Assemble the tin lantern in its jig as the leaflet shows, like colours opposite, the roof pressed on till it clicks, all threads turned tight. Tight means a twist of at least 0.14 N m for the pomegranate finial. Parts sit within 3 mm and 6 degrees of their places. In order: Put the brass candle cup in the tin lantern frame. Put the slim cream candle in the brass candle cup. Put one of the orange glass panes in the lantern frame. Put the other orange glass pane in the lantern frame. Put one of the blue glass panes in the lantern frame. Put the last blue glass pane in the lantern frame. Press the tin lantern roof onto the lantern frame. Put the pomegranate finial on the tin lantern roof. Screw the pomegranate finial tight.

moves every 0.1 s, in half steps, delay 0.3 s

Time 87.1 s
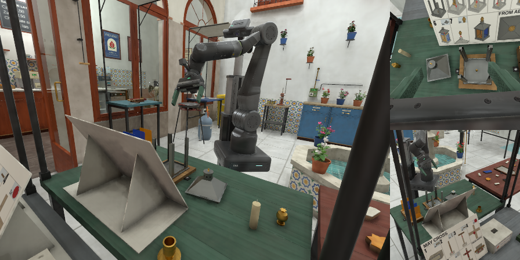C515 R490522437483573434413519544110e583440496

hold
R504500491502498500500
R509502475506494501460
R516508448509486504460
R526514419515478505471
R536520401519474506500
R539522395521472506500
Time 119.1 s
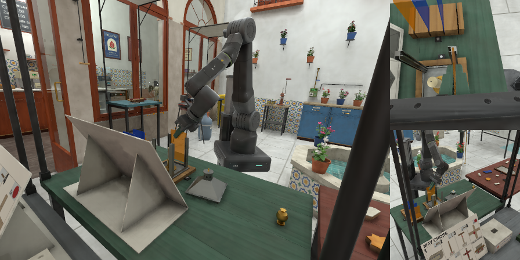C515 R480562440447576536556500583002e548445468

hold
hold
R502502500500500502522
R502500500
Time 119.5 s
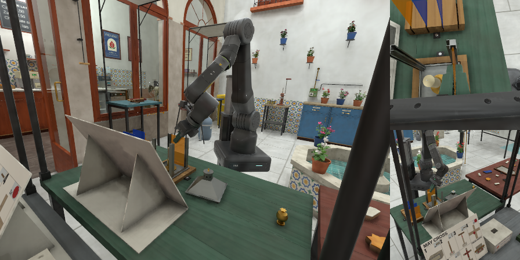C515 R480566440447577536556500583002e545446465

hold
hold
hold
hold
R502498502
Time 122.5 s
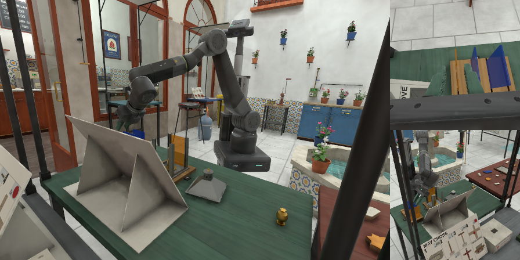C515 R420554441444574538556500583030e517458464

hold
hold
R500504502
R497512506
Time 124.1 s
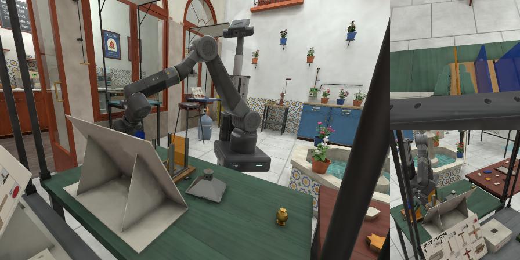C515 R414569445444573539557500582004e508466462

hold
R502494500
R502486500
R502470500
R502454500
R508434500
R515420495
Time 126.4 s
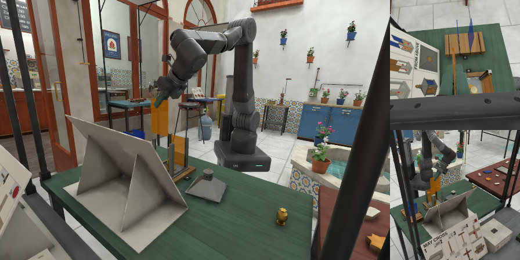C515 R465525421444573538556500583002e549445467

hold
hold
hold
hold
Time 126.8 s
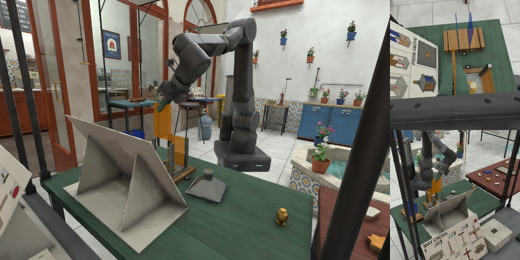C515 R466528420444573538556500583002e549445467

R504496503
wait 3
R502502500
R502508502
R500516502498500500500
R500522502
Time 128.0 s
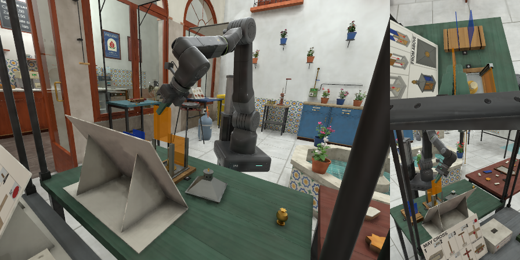C515 R466531420444574538556500583002e548445466

R502576500
R502574502
R504572503
R502568502
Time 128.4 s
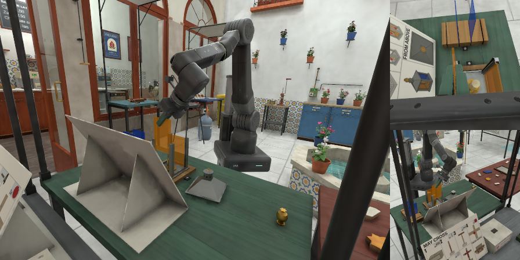C515 R466544420444574538556500583002e544448461

R502554500
R502536500
R504520503
R502510502
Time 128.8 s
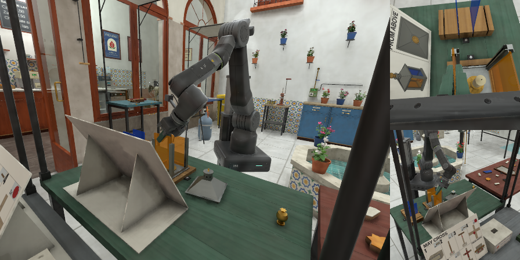C515 R466560420444574538556500583002e538452454

R502504500
hold
hold
R502504502
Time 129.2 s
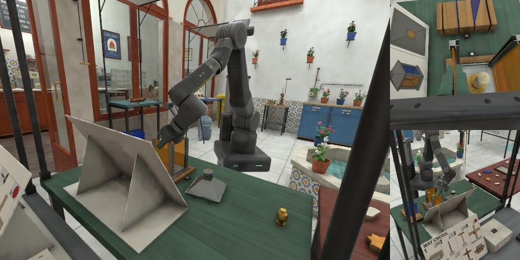C515 R466566420444574537556500583002e535454452

hold
hold
R502504502500500500522
hold
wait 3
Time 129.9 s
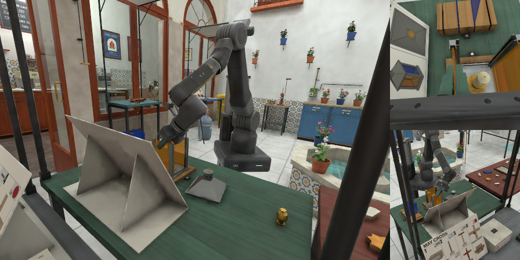C515 R466566420443573538556500583002e535454451

hold
hold
hold
hold
hold
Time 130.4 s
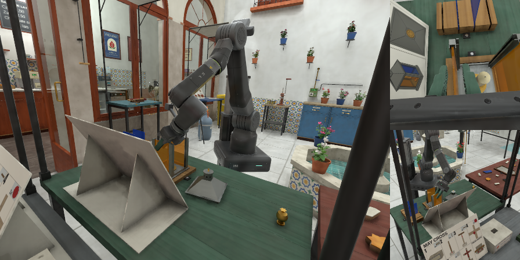C515 R466567420444573538556500583024e535454451

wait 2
R502486500
R502470502
R497448507
R489432516498500500506
R475426536
R460430557
R449450574500502498500
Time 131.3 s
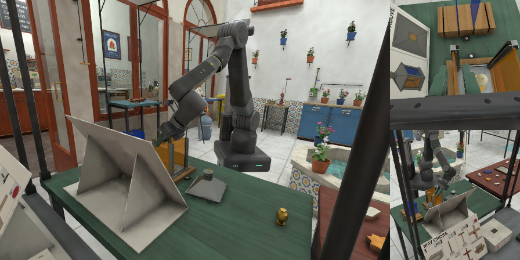C515 R466560420443573538556500583024e538452455

R443470583
R436486587
R435498591500500500500
R436514589
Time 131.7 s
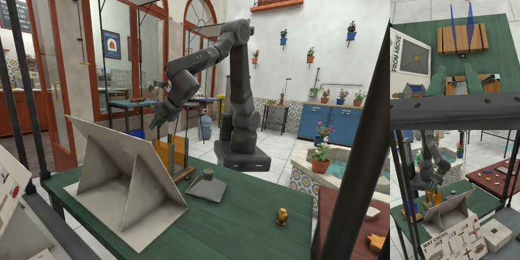C515 R458547431445574537556500583030e541447466

R439526582
R449532563500500500500
R463532546
R479526526
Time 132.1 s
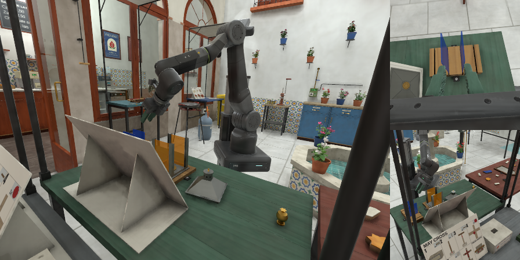C515 R443546451445575537556500583030e537447473

R489516512
hold
hold
hold
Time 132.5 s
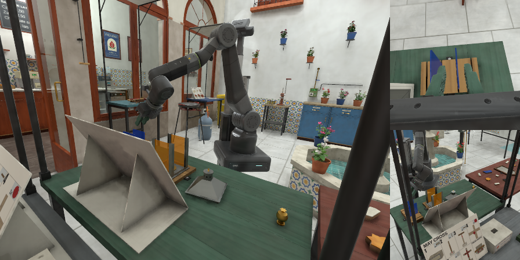C515 R434553462446575537556500583030e530449476

hold
R500506502
R497514504
R493526507498500500500
R488534508
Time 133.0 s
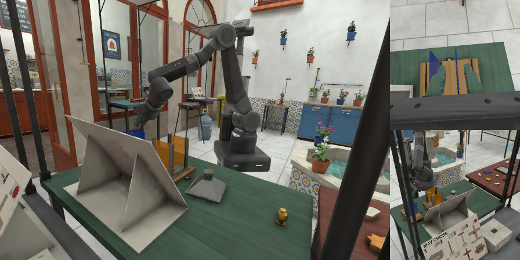C515 R433554462445575537556500583030e529450476

R486542509
R486544509
R488538510
R492526509500500500470
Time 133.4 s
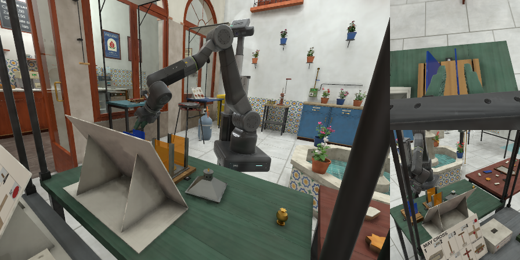C515 R431559463446575537556500583030e525452475

R495516505
R498510502
hold
R502500500
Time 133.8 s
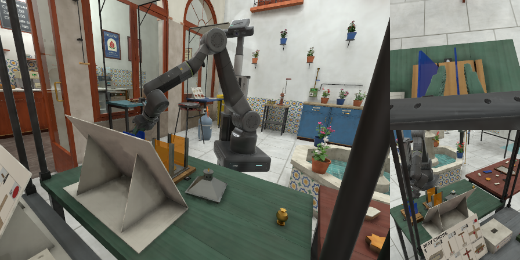C515 R428568465446576537556500583030e519455474

hold
hold
hold
R502494500
R502486500
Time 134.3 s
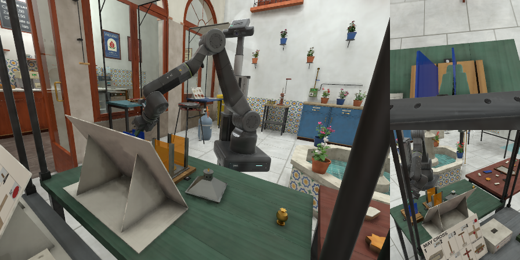C515 R428569466446576537556500583002e518456474

R502470500
R502456500500498502500
R502442500500494508500
R500434500503488515500
R502426500503478525500
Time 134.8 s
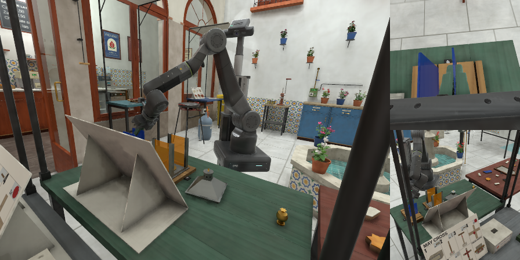C515 R428566466446576537556500583002e519455474

R506424503504470531500
R514422501501466535500
R521424498500462533500
R530426494501458529500
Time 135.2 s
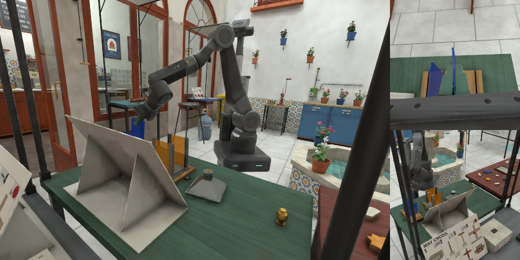C515 R428553466434568532548505588002e530449478

R539430489501456525500
R546440483500456520500
R551448479501456516500
R554454472504454511500
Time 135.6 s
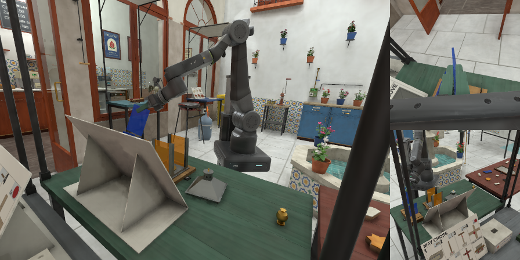C515 R432536466414550510518513597002e547442484

R561456461507450505500
R564462451510448500500
R564470441513446494500
R556480433518448489500
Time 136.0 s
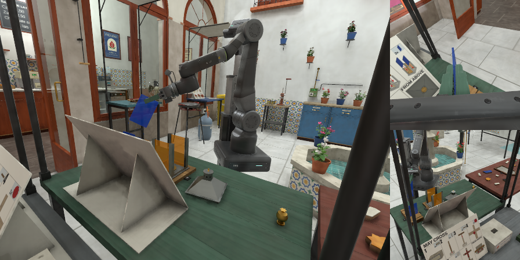C515 R442525461410539480483512598002e565440489

R546492432521450486500
R538504432526452483500
R531518437528456481500
R522530449529466479500
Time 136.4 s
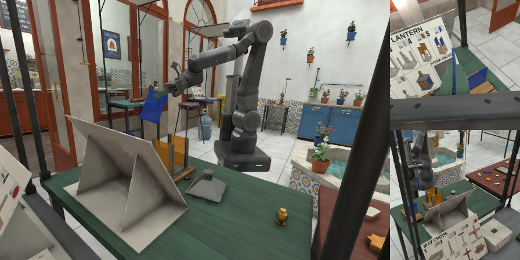C515 R456518449426546451446504584002e576439493

R517538463526474481500
R513534476519482485500
R509524487510490490500
R505514495
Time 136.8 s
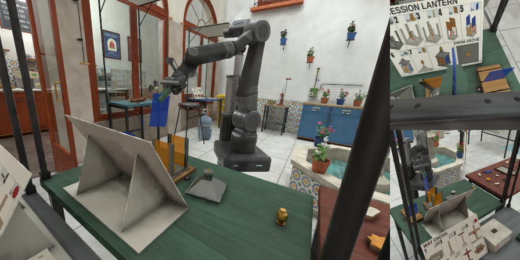C515 R462522436452566443423499564002e571439491

hold
hold
hold
hold
